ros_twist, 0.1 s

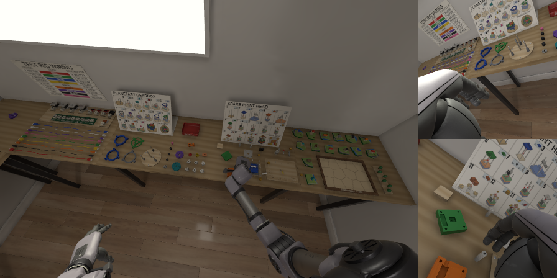R 435 -344 92, 0 -1 -100, 71 -71 1, 74, tips 15 2 125, 25 91 126, 5 92 125, -15 92 121, -37 90 109. L 369 320 271, 0 0 -100, -100 0 0, 96, tips 15 12 123, 26 -105 124, 5 -106 125, -16 -106 122, -40 -102 103. Base. Head -28 58. Camera 221 -32 961, 47 -25 -85, -47 -88 0

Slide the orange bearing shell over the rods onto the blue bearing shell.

right_twist: {linear: {x: 0.007, y: 0.035, z: -0.086}, angular: {x: 0.02, y: 0.03, z: 0.43}}
right_gripper: {position: 0.075}
right_thumb: {thumb_x: 0.000, thumb_y: 0.000, thumb_z: 0.000}
right_index: {index_x: 0.000, index_y: 0.000, index_z: 0.000}
right_middle: {middle_x: 0.000, middle_y: 0.000, middle_z: 0.000}
right_ring: {ring_x: 0.000, ring_y: 0.000, ring_z: 0.000}
right_little: {little_x: 0.000, little_y: 0.000, little_z: 0.000}
left_twist: {linear: {x: 0.000, y: 0.000, z: 0.000}, angular: {x: 0.00, y: 0.00, z: 0.00}}
left_gripper: {position: 0.096}
left_thumb: {thumb_x: 0.000, thumb_y: 0.000, thumb_z: 0.000}
left_index: {index_x: 0.000, index_y: 0.000, index_z: 0.000}
left_middle: {middle_x: 0.000, middle_y: 0.000, middle_z: 0.000}
left_ring: {ring_x: 0.000, ring_y: 0.000, ring_z: 0.000}
left_little: {little_x: 0.000, little_y: 0.000, little_z: 0.000}
cmd_vel: {linear: {x: 0.000, y: 0.000}, angular: {z: 0.00}}
head: {pan: 0.00, tilt: 0.00}
